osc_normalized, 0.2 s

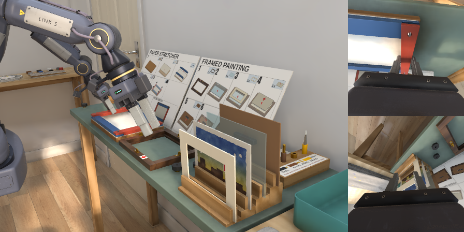R 415 -577 184, 29 -31 -91, 73 69 0, 42. L 552 79 45, 43 0 -90, 0 100 0, 27. Base. Camera 98 -1237 440, 48 82 -31, 86 -51 -5

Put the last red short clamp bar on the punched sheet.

[0.000, 0.000, 0.000, 0.000, 0.000, 0.000, 0.24, 0.011, 0.006, 0.000, 0.000, 0.000, 0.000, 0.99, 0.000, 0.000, 0.000]
